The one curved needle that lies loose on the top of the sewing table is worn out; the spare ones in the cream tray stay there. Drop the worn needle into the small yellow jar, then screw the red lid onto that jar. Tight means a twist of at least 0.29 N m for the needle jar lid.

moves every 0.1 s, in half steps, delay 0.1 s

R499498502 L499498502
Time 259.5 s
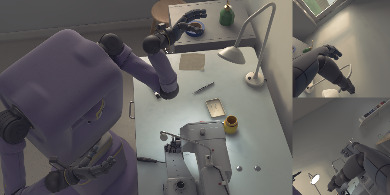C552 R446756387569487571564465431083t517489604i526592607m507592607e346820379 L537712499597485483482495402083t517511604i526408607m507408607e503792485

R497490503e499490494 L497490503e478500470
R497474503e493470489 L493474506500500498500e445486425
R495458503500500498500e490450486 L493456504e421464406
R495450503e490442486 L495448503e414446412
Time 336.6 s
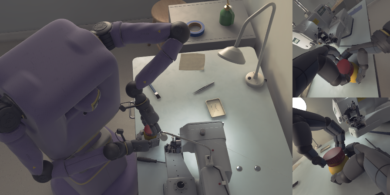C552 R481829448541539582590499455054t517505606i526574606m507574606e371815402 L482815448500600500440500580044t517490605i526430606m507430606e515733511

L499500502500582502500
L499500502500564502500e493476514
L497502503500556502500
L497502503500552502500
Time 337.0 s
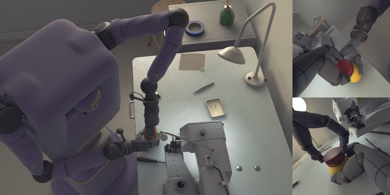C552 R481829448541539582590499455054t516505606i526574606m507574606e371816402 L482815448501600500497500600044t517490605i526430606m507430606e514725520

L497500503500540502500
L497500503502526501500
L497502503502522501500
L496500501502522501500
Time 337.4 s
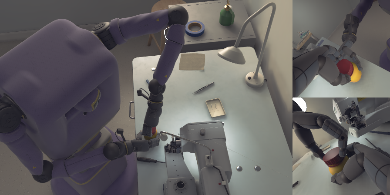C552 R481829448541539582590499456054t516505606i526574606m507574606e371815402 L482815448500600500527500596044t517490605i526430606m507430606e514723521

L497500503502522500500
L497502503500522500500
L497500503500522500500
L496500501502522500500e503510495
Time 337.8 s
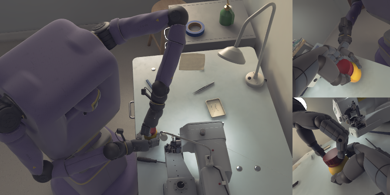C552 R481829448541539582590499455054t516504606i526574606m507574606e371815402 L482815448500600499543501590044t517490606i526430606m507430606e514723520

L496502499502524500500
L494502501502536501500e512572530
L495502503502548501500e511582526
L495500503500554502500e506574509
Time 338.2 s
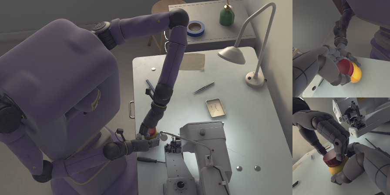C552 R481829448541539582590499455054t516504606i526574606m507574606e371815402 L482815448500600500560500580044t517490606i526430606m507430606e515730523

L494500501500562502500e504568491
L497500503500580502500
L496500501500580502500
L496498501500548500500
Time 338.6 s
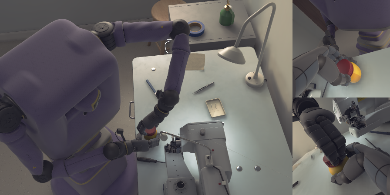C552 R481829448541539582590499455054t516504606i526574606m507574606e371816402 L482815448500600500590500543044t517490606i526430606m507430606e516743521

hold
L497498503502502500500
hold
hold
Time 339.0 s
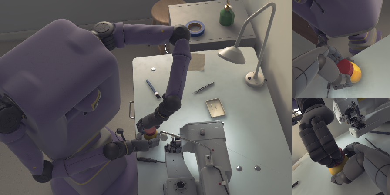C552 R481829448541539582590499455054t516504606i526574606m507574606e371816402 L482815448500600499597500523044t517490606i526431606m507431606e516745517

Lt502483498i500511498m500506499
Lt500497500i500502500m500501500
Lt500502500i500498500m500498500
Lt500503500i500496500m500496500
Rt502527497i500481496 Lt500507500i500492500m500492500
Lt501508499i500492500m500491500
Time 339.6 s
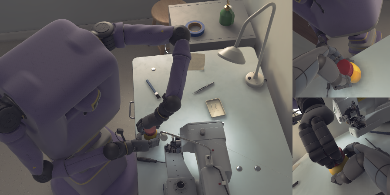C552 R481829448541539582590499455054t516504606i526574606m507574606e371816402 L482815448500600500597500523050t516494606i526428606m507428606e516745517

Lt500505500i500495500m500495500
Lt500501500
Lt500499500
hold
Lt500499500
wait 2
L498498500500458498500
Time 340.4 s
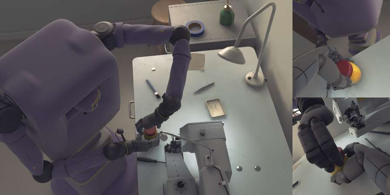C552 R482829448541539582590500456054t517504606i526574606m507574606e371816402 L482815448500600500597500523062t517499605i526421606m507421606e516745517

L498500500500420498500e498482552
L496498501500422500500
L496496499500438500500
L498498500501446498500e498468515
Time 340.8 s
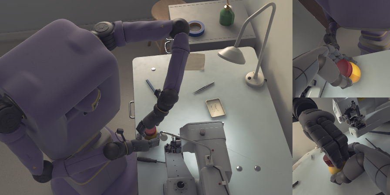C552 R481829448541539582590500456054t517504606i526574606m507574606e371816402 L482815448500600500579500562062t517499605i526421606m507421606e516742525

Rt499526497 L498498500501448498500
L496496499500452500500e498494515
L494498501500454500500e497526530
L496498501500454500500e496544534
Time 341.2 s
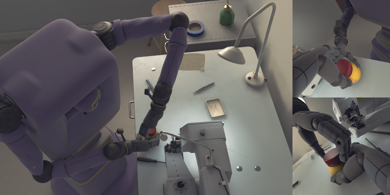C552 R481829448541539582590500456054t517504606i526574606m507574606e371815402 L482815448500600500550500587062t517499605i526421606m507421606e515737529

L498498499500452498500e493554531
L498498499500446498500
L498496499500440498500
L500496498500436498500
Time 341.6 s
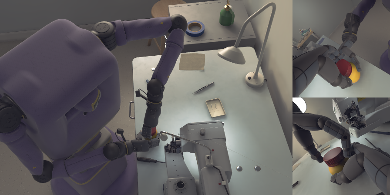C552 R482829448541539582590500456054t517504606i526574606m507574606e371815402 L481815449500600500515500599062t517499605i526421606m507421606e514747536

L500496498500428498500
L498496499500418498500e503538460
L498498499500410498500
L498498499500404498500
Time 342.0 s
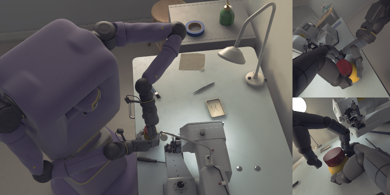C552 R482829448541539582590500456054t517504606i526574606m507574606e371815402 L482815449500600500462500592062t517499605i526421606m507421606e513756532

L498496499501402498500e496546406
L498496499501402498500
L498496500501410498500e487528406
L496498501501418498500e492494409
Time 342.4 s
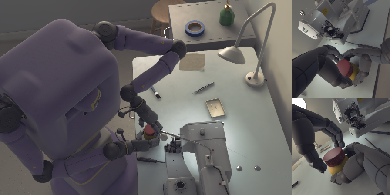C552 R482829448541539582590500456054t517504606i526574606m507574606e371815402 L482815448499600499410500543062t517499605i526421606m507421606e512766514

L500498500501424498500e496452408
L500498500501418498500e496434410
L500496502501416498500e492446426
L500496500501444498500e492470459
